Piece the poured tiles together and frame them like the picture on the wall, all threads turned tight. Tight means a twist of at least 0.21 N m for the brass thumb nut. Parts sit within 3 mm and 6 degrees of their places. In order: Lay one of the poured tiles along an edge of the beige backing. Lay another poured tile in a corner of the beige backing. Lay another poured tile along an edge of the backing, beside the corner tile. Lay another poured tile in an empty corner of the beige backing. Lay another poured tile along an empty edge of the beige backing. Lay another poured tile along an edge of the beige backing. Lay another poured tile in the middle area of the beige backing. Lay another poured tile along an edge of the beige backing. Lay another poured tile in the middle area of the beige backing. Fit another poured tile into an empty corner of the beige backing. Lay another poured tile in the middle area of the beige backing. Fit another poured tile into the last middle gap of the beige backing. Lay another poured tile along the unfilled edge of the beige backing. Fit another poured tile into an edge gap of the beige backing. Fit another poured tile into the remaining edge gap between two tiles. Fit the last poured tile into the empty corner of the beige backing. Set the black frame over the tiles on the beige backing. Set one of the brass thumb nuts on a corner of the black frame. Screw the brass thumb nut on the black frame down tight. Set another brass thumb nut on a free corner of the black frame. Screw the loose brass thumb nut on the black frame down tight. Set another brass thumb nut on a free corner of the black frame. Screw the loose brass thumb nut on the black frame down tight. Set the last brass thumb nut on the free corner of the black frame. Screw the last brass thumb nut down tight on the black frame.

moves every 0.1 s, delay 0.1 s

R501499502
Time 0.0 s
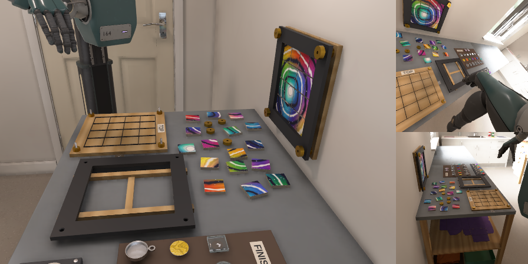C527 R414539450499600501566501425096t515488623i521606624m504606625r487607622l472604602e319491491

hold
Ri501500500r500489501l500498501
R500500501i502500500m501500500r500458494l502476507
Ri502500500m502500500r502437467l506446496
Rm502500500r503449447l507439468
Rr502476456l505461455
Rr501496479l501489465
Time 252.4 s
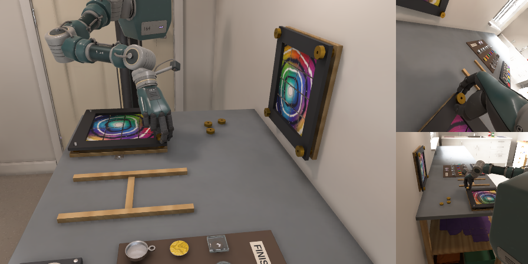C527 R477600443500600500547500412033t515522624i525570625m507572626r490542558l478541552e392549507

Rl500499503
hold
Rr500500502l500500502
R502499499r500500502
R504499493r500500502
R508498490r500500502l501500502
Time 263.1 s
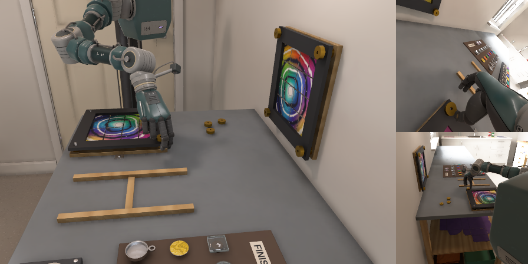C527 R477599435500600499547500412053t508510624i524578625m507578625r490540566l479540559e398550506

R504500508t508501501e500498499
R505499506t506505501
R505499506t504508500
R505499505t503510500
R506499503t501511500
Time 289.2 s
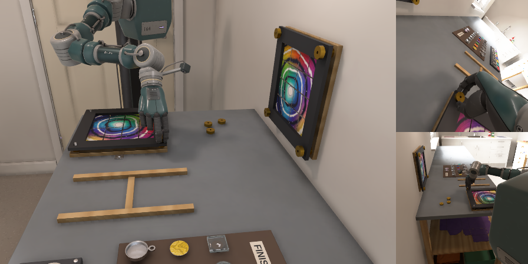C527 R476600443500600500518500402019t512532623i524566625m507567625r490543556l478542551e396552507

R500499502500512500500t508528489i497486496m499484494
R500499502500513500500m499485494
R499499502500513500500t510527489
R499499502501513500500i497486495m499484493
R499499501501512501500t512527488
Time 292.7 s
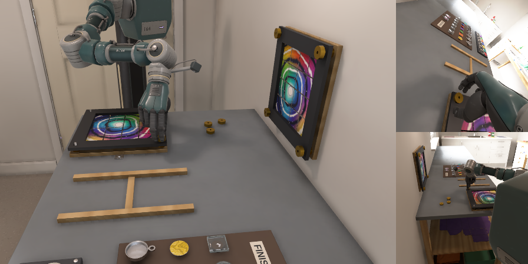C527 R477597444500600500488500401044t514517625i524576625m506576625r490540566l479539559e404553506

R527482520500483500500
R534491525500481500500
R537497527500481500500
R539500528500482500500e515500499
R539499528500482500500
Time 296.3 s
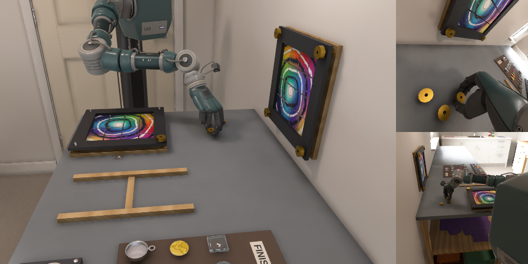C527 R513608471500600500561500421020t516531624i523566625m506566625r490540563l479539556e416559508

Rr500500497l500500498
Rl500500498
R500492501500499500500t500511497i499497499m500493497r500501497l500501498
R499480501500498500500
R493467499500496500500
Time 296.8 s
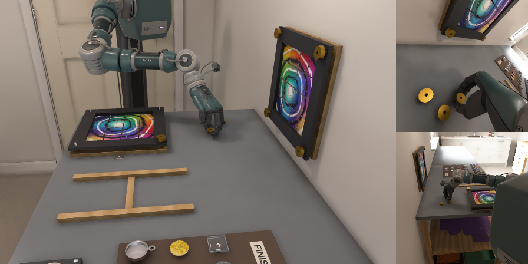C527 R513608471500600501561501421021t515529624i524564625m506565626r490540559l479540553e416559508

R482459495500494500500r500501498l500501498
R468463489500493500500
R455475484499493500500t500512497r500501499
R448490482500493501500r499502499e454487501
R446497481500493500500t499511497
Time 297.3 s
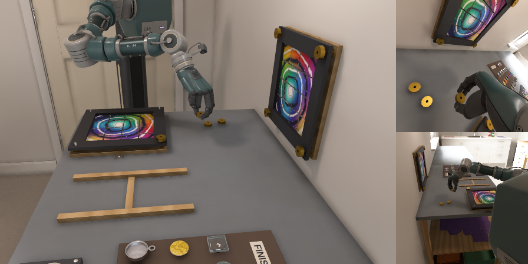C527 R502592466500600500569500427021t515529624i523565625m506565625r490542556l478541551e405552506

R446498481500493500500
R445499481500493500500
R445499480500493501500
R445499480500493500500
R446499481500493500500
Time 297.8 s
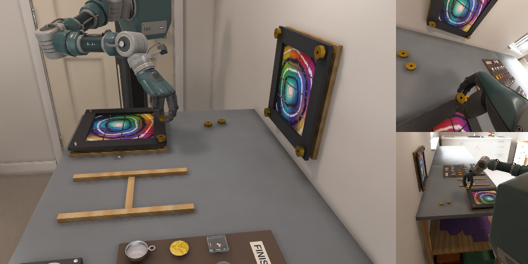C527 R475591455500600500577500436021t515529624i523565625m506565625r489543556l478542551e383546509

R446499481500493500500
R446499480500492501500
R445499480500492501500
R445499481499493500500
R445499481499493500500t500512497e487493507
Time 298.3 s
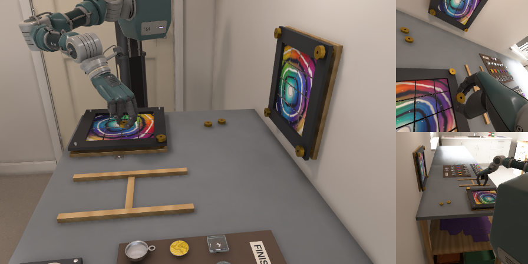C527 R448591444500600501585501447021t515529624i523565625m506565625r489543556l478542551e369542514

R446499481500493500500e493495504
R448500482500492501500e499497500
R456503485500492501500t500513496i500495499m500491497
R468509489499493501500t499510497i500497499m500493497
R482511495499494500500
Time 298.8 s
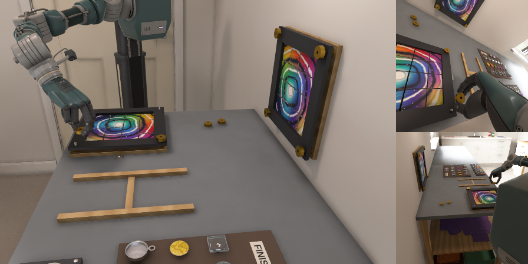C527 R422591433500600501591500458020t515530624i523565625m506565625r489543556l478542551e365539516

R493507499
Rt500511497
hold
hold
R501503509
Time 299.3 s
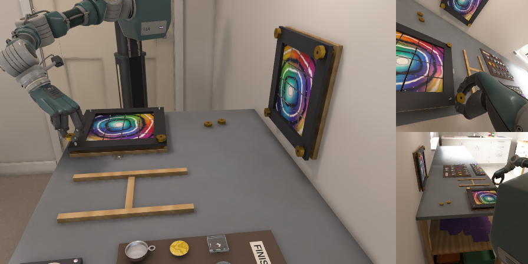C527 R417595431500600500593500463021t514529624i524564624m506566625r489543556l478542551e367541515

R503506516
R502506515501500501500
R501504507
R501504501500500500500
R501505501
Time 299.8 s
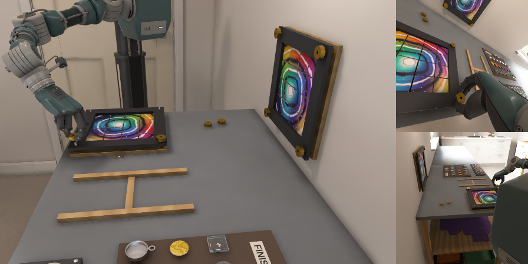C527 R417597436499600501593501462021t514529624i524564624m506566625r489543556l478542551e363540517

R500504501
R500504502500502500500
R501502502500510500500
R501501502500519500500
R501499502500528500500t502512497i499496500m500491497
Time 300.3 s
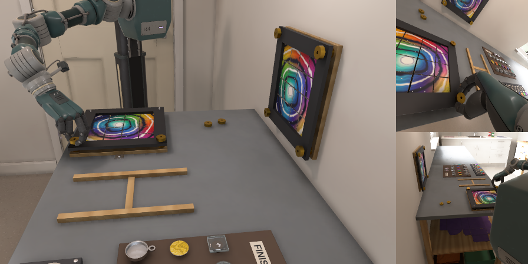C527 R418600435499600501591501458021t514530624i524565624m506566625r489543556l478542551e363540517

R501498502500534500500t502513497
R501498502500538500500t503515496i499495499m500490496
R501499502499536500500i499494498m500489496
R501499502499524500500
R501498502
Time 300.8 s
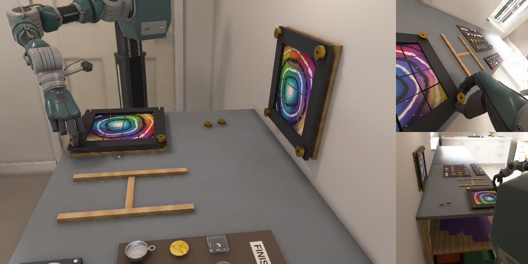C527 R418600435499600501554501416020t514530624i523565625m506566625r489543556l478542551e357535521

hold
R501498502500500500500
hold
R500497502
R500495502
R500493502
hold
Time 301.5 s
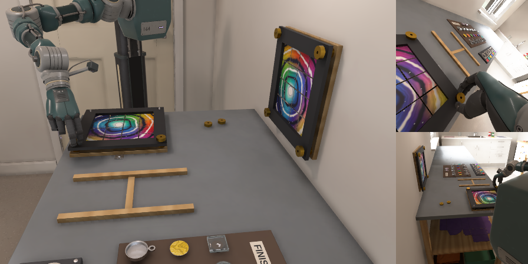C527 R418600435499600501547501412020t514530624i523565625m506566626r489543556l478542551e357535521

hold
hold
R500498502
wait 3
Rt502509498i499496499m500493497
Rt500502500i500499500m500499500
Rt500499500i500501500m500501500
Rt500499500i500502500m500501500
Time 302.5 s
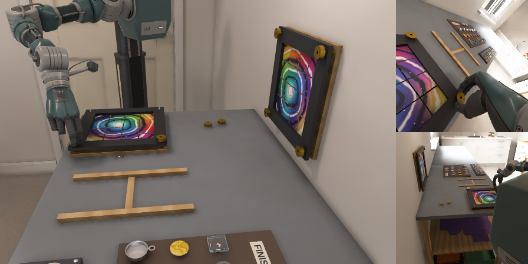C527 R418600435500600500547501412021t514530624i523565625m506567626r489543556l478542551e356535521

Rt500498500i500502500m500502500
Rt500497500i500502500
Rt500492500i500507500m500507499r500498502l500499502
Rt501488500i500510500m500509499r500499504l500499503
Ri500508500m500507499r500498507l501498506
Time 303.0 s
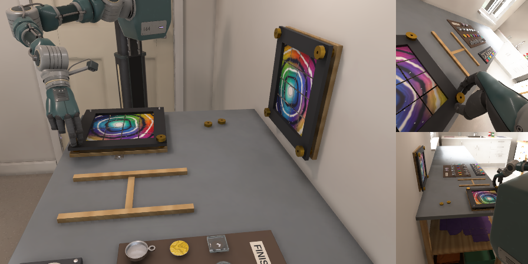C527 R418599436499600500547501412030t514526624i524570625m506571626r490543556l478541551e356535521

Rl501500504
Rr500500504l500500502
Rr500500502l500500502
R502499499r500500502
R504500494r500500502
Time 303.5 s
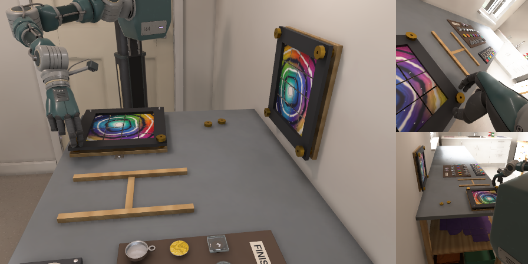C527 R418599436499600500547501412047t515516624i524578625m506578625r490541563l478540557e357535521

R508500489r500500502l501500501
R513500489l501500501
R515499492
R514498493l500499501
R511498492t501508500
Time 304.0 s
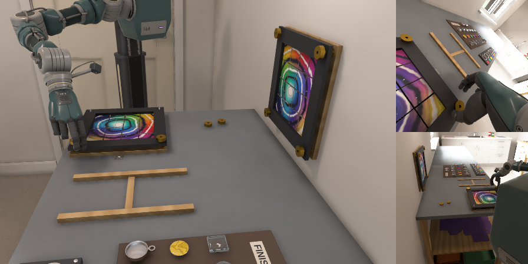C527 R422600431499600501547501412053t514510625i524578625m506578625r490541566l479540559e362539518

R506499490t500511500
R501499489t498512499
R495499489t497511499
R490499492t495507499
R487499496t494503499
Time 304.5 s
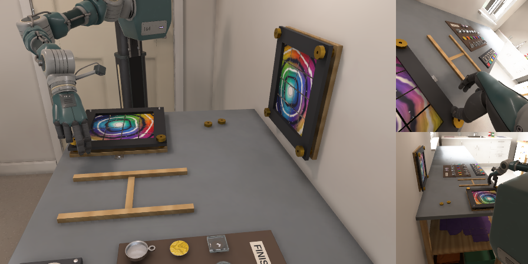C527 R426600426500600501547501412044t519519624i524578625m506578625r490541566l478539559e367542515

R487499501t494499500
R488499506t496495500
R490500510t497492501
R494500513t499489501
R499500515t501486502
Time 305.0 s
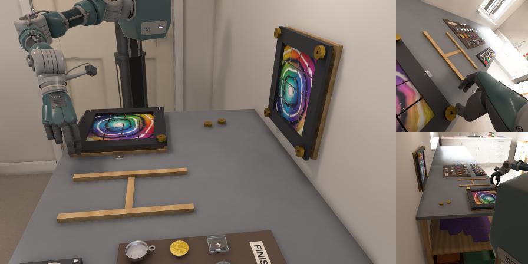C527 R420599425500600500547500412035t512527622i524578625m506578625r490541566l478539559e364541517

R505500516t503484502
R509501514t506484502
R514501510t510488502
R514501505t511495501
Rt508501500
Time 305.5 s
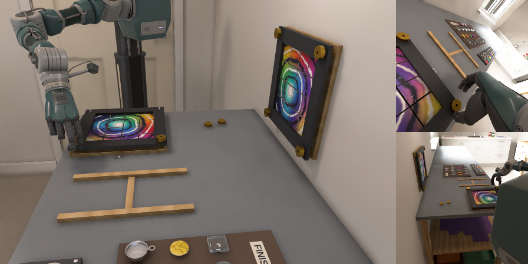C527 R420599431499600500547501412055t512508624i524578625m506578625r490541566l478539559e361539518

R502499501t504504500
Rt499507500
Rt496507500
Rt496506500
R501499500t496506499
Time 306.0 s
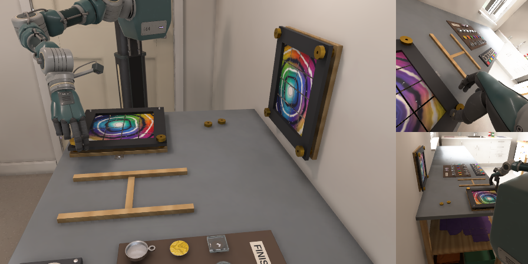C527 R423600431499600500547501412052t518511625i524578625m506578625r490541566l478539559e362539518

R504499497t496507499
R506499494t495507499
R506498491t495509499
R502499489t494510499
R496499489t494510499
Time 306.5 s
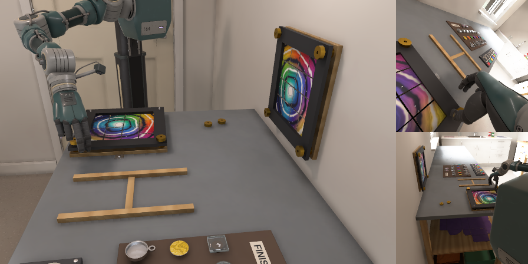C527 R425600429500600501547501411051t518512624i524578625m506578625r490541566l478539559e365541516

R491499490t493508499
R487499494t492505499
R487499499t493500500
R488499505t496496500
R491499508t498494501
